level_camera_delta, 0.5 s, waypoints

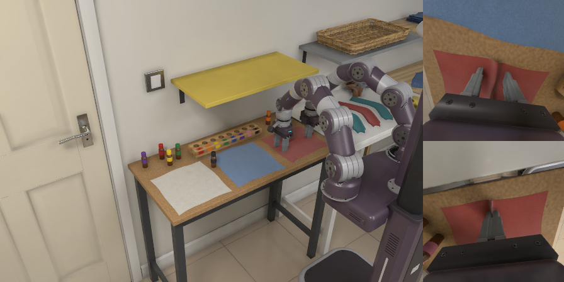R 460 1014 1613, 0 100 0, 55 0 -84, 2. L 309 1014 1514, 0 100 0, -54 0 84, 45. Base. Camera 1027, -1 54 84, 100 2 0

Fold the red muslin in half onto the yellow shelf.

R500503501500500500498 L500504500500500500495 B500500500
